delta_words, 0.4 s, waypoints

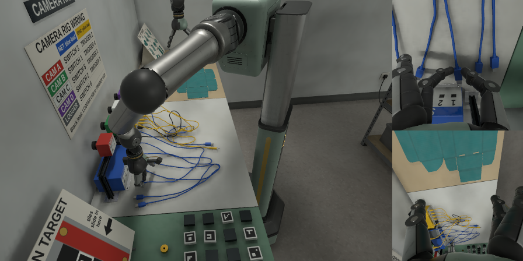R -113 454 1407, 0 100 -1, 100 0 -3, 126, tips 0 -76 145, 23 102 129, 0 74 147, -23 102 129. L -259 747 626, -1 100 1, -8 0 -100, 12, tips 0 15 145, 23 -90 139, 0 -14 146, -23 -90 138. Base. Camera 791, -3 62 78, 100 5 0

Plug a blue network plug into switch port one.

R left 1 down 1 away 1 tipaway 0t500500500i500500500m500500500r500500500 L left 28 up 2 away 12 cw 2 close 12t500494498i500504502m500509497r500511506
